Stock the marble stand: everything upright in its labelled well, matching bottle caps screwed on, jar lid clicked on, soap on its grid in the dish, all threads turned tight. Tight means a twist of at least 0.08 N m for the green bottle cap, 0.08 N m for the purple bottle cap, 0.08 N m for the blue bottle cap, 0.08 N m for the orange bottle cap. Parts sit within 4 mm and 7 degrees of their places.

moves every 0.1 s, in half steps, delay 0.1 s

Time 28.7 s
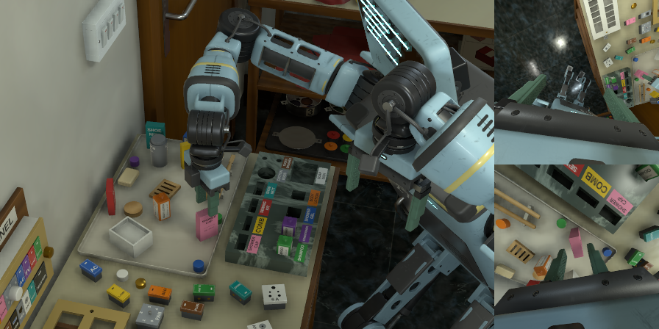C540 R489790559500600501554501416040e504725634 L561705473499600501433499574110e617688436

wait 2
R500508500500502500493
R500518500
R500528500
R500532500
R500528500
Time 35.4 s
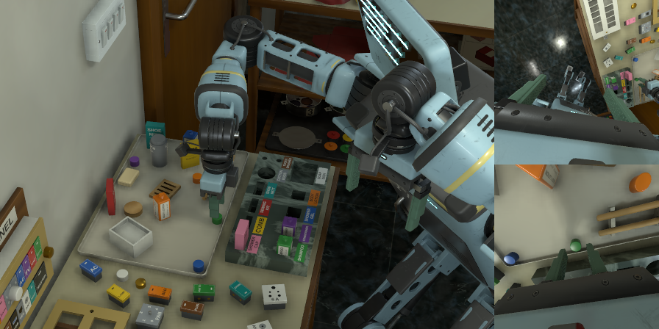C540 R495803571501600502522498598037e508736646 L561705473499600501433499574110e617688436

hold
R500500498
hold
R500500500
hold
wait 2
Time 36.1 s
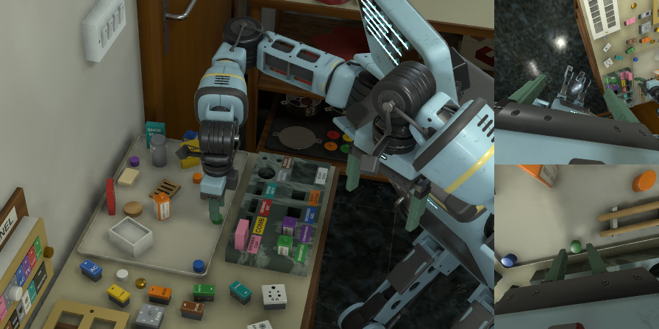C540 R495804571501600502522498597037e508737645 L561705473499600500433499574110e617688436

R500512498498500502500
R500526498e498504498
R502528498498500500500e498502498
R500524498
R500514500
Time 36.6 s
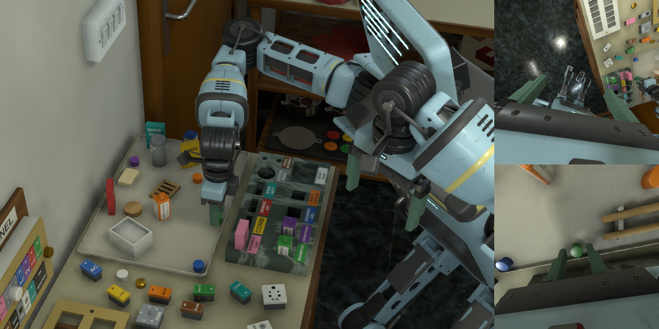C540 R495809571500600501522499597037e507738645 L561705473499600500433499574110e617688436

hold
hold
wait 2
R500500500500500500481
hold
hold
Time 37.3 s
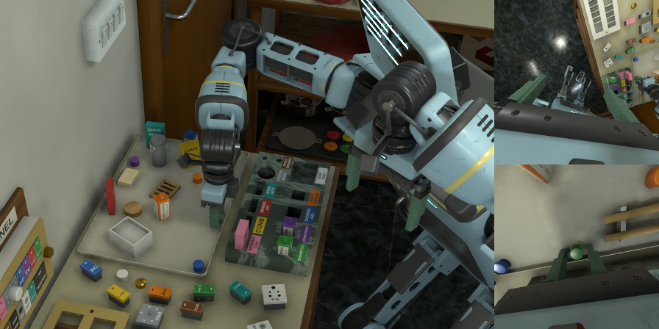C540 R495810571500600501522499597029e507738645 L561705473499600501433499574110e617688436

hold
R500490500
R500474500500500500493
R502450498500496500500
R506422495500490500504
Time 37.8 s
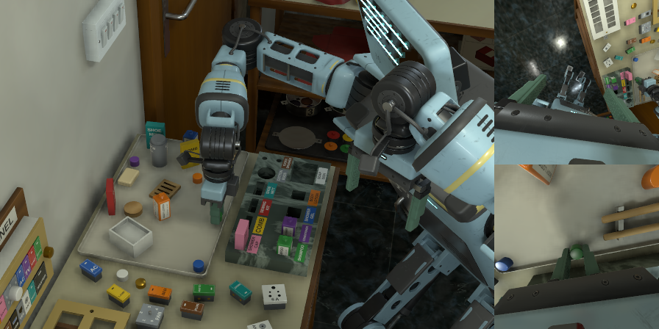C540 R495807571500600501522499597023e507738645 L561705473499600501433499574110e617688436

R517420488500474500500
R532438477502450500500e495468484
R543460464502430500500
R550476457500416500500
R556486455500408500500
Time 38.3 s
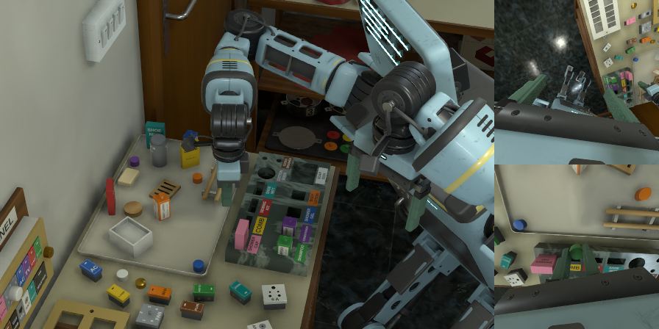C540 R501790566500600501486499599023e507731642 L561705473499600500433499574110e617689436

R558488455500406500500e481480449
R558488455500406500500
R556488455500406500500
R556488455502406498500
R556488453502406500500e484484431
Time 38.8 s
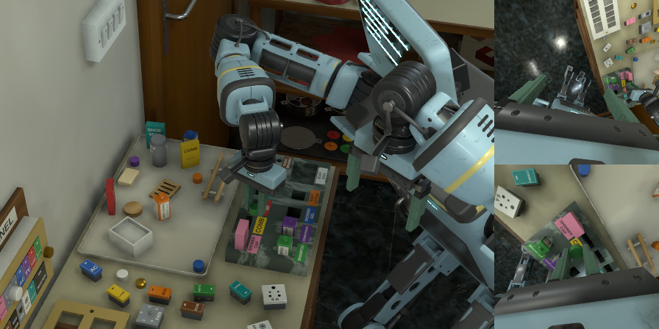C540 R517786553499600501414499551023e501727629 L561705473499600500433499574110e617688436

R552494457500414500500e488486437
R547502464500424500500e491494443
R536514473500442500500e492504455
R520526482498464500500
R509526491500482498500
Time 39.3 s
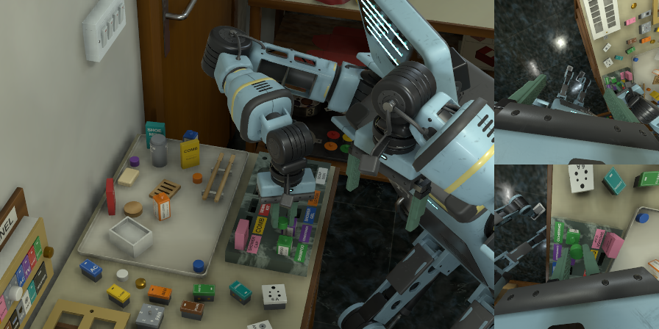C540 R530786543499600501402499478023e498725612 L561705473499600501433499574110e617688436

hold
R500502500
hold
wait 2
R500506500
R500512500
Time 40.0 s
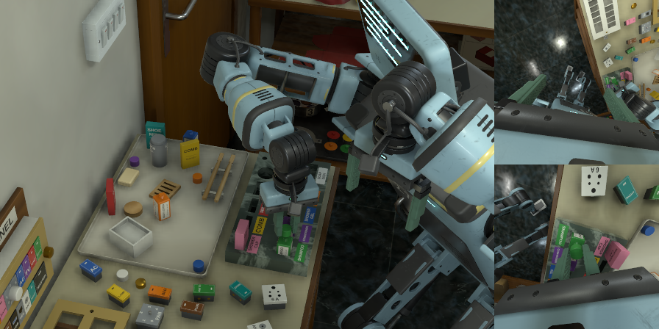C540 R531789542500600501404500470023e497727610 L561705473499600500433499574110e617688436

R500516500
R500516500
R500516500
R500514500498508502500
R500508500500546500500e500496500
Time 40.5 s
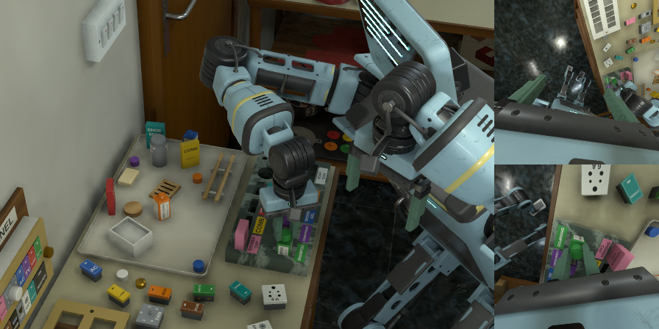C540 R531793542500600501404500470023e497729610 L561705473499600500433499574110e617688436

R500508500500586498500e502494498
R500508500500606500500e500498498
R500508500500610500500e500498498
R500508500500610498500e502494498
R500506500500610498500e502494498
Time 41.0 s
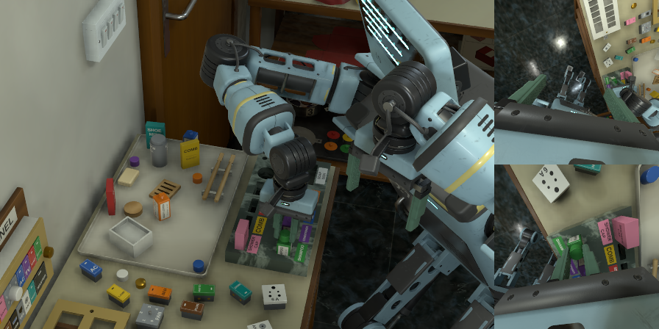C540 R531793542499600501410499543023e497727609 L561705473499600500433499574110e617688436

R500506500500608500500
R500506500500610500500e502494496
R500506500500610498500
R500506500500608498500e502492500
R500506500500610500500
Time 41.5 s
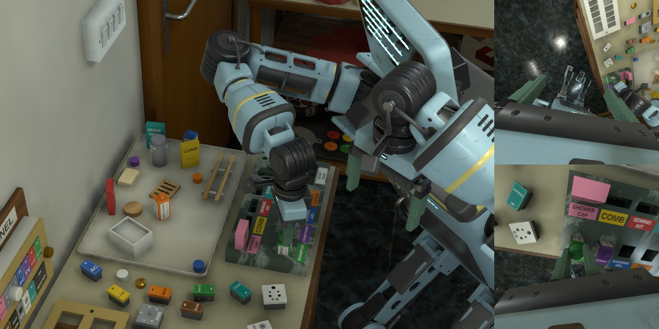C540 R531794542500600501491499600023e498725609 L561705473499600500433499574110e617688436

R500506500500610500500
R500506500500610500500e502492498
R500506500500610500500
R500506500500610500500e502492498
R500506500498608500500
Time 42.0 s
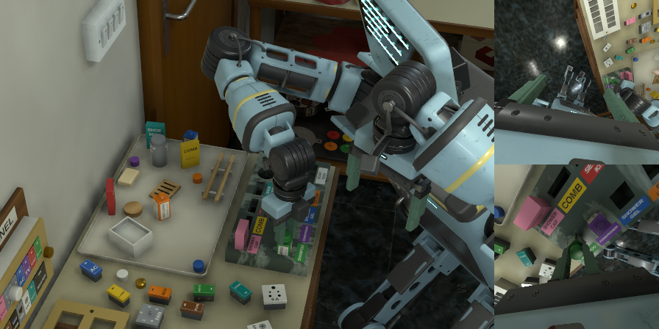C540 R531794542500600501581499559023e498723609 L561705473499600500433499574110e617688436

R500506500498608500500e504490498
R500506500500610498500
R500506500500610498500
R500506500500610500500e504486496
R500506500500610500500
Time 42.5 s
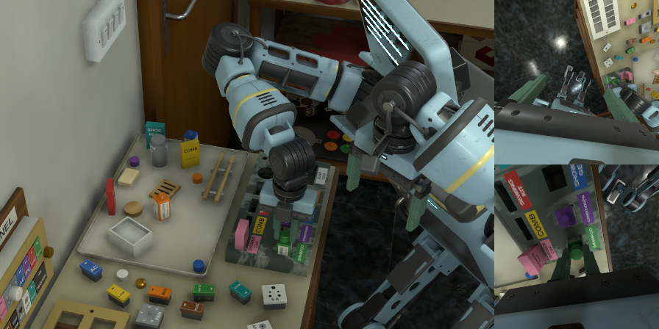C540 R531794542500600501592500462023e499721609 L561705473499600500433499574110e617688436

R500506500500610498500
R500506500500608498500e504490496
R500506500500608500500
R500506500500610500500
R500506500500610498500e504488498
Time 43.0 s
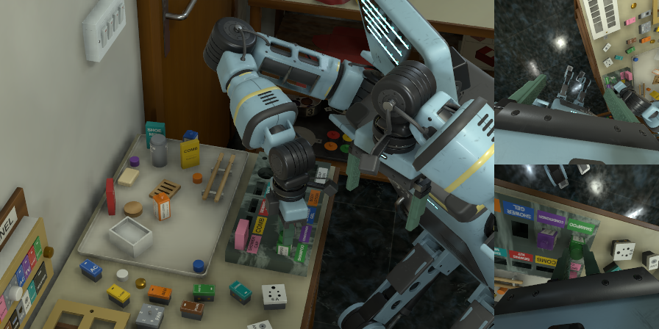C540 R531794542500600501515501401023e500717608 L561705474499600500433499574110e617688436

R500506500500610498500
R500506500500602500500
R500506500500564500500
hold
hold
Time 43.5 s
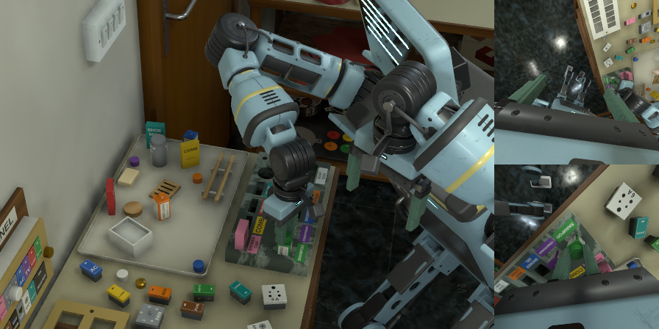C540 R531794542499600501433500426023e501714608 L561705474499600500433499574110e617688436

hold
R500506500500502500510
R500506500500502500509
hold
hold
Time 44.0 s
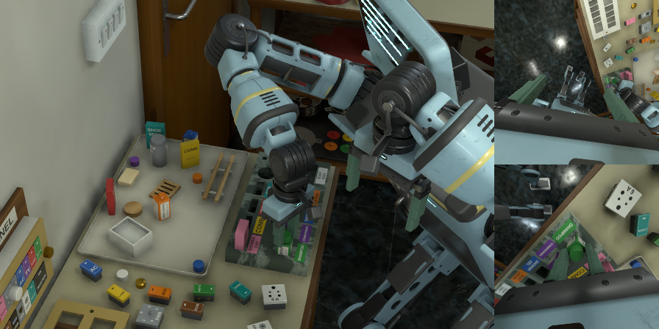C540 R531795542500600501431500427032e501714607 L561705473499600501433499574110e617688436

R502498500500474500500
R500498500500432500500e500502500
R500498500500402500500
R500498500500394500500
R500498500500392500500e496512504
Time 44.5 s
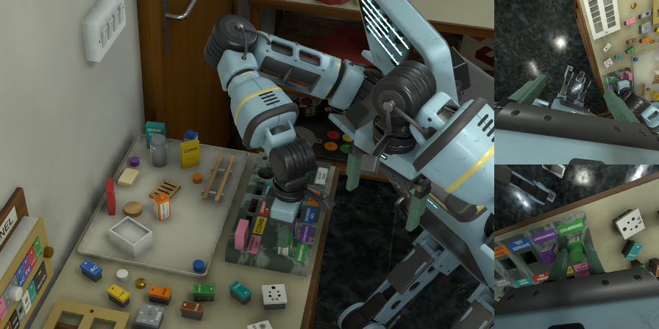C540 R531795542500600501479501402032e500715608 L561705473499600500433499574110e617688436

R498498500500392500500
R500500500500392502500
R500500500500394502500e498508498
R500500500500392500500
R500500500500392500500
